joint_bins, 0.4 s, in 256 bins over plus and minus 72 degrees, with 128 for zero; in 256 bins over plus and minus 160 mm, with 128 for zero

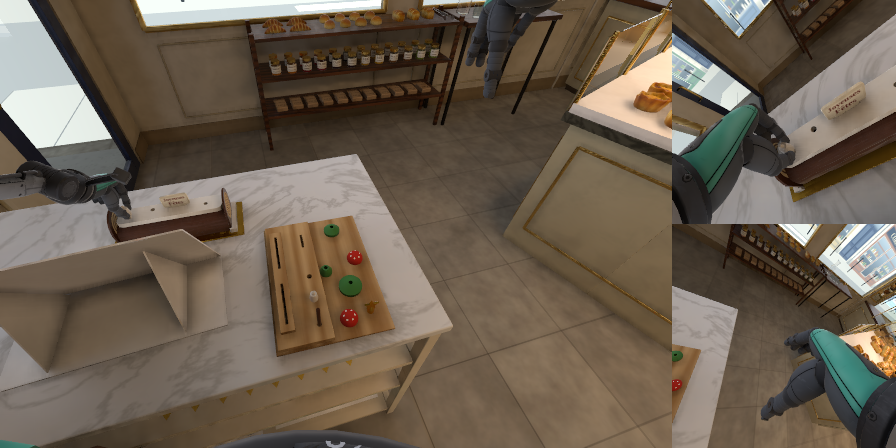R joints 94 38 -72 86 -116 85 -135, 589 -153 440, 0 0 -100, 100 0 0, 96, tips 15 -12 123, 21 106 124, 4 106 125, -13 107 122, -28 104 102. L joints 83 64 -121 59 83 -18 33, 543 580 103, 6 3 -100, -93 -37 -7, 4, tips 15 -32 124, 16 -59 125, 7 -45 63, -10 -43 56, -22 -42 51. Torso joints 428. Base. Camera 81 10 627, 67 8 -74, 12 -99 0

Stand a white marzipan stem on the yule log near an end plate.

128 128 128 128 128 128 128 255 128 128 128 128 128 128 128 128 128 128 128 128 128 128 128 126 127 128 126 129 129 128 0 128 128 128 128 128 128 128 128 128 128 128 128 128 128 128 128 128 128 128
